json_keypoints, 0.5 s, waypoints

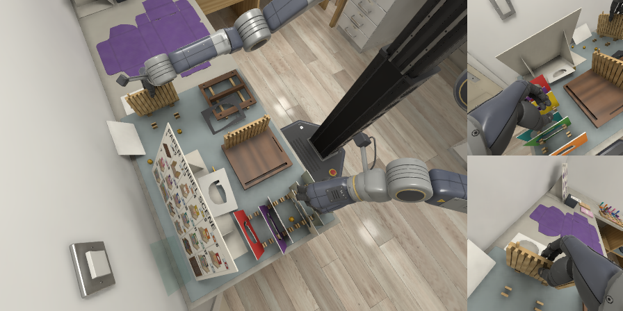R 698 -368 136, 26 0 -97, 0 -100 0, 10, tips 14 35 124, 23 60 125, 4 60 125, -10 42 56, -22 42 51. L 410 201 203, -3 -26 -97, -99 12 0, 12, tips 15 -33 124, 23 -60 125, 6 -60 126, -10 -40 66, -21 -39 60. Base. Camera 640 211 813, -14 -30 -94, -89 46 -1
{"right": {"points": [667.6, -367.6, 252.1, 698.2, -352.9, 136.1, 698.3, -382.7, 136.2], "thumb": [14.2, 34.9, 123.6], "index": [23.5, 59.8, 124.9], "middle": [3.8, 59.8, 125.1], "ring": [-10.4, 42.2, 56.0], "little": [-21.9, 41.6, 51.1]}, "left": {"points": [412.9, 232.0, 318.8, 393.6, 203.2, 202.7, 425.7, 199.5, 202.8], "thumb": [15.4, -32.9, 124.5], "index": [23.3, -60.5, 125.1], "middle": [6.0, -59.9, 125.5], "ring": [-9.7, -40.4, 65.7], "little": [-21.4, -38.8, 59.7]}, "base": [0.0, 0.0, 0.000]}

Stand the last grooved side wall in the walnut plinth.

{"right": {"points": [654.5, -321.6, 411.8, 651.6, -289.0, 295.9, 660.4, -306.6, 292.4], "thumb": [18.0, 64.9, 109.6], "index": [20.5, 43.9, 118.9], "middle": [4.8, 42.7, 117.1], "ring": [-10.4, 43.2, 56.0], "little": [-21.4, 41.5, 51.4]}, "left": {"points": [412.5, 232.2, 318.9, 393.2, 203.4, 202.8, 425.3, 199.7, 202.9], "thumb": [15.3, -32.9, 124.3], "index": [23.2, -60.9, 125.7], "middle": [5.9, -59.8, 125.6], "ring": [-9.8, -40.4, 65.6], "little": [-20.8, -38.9, 59.1]}, "base": [0.1, -0.1, 0.000]}
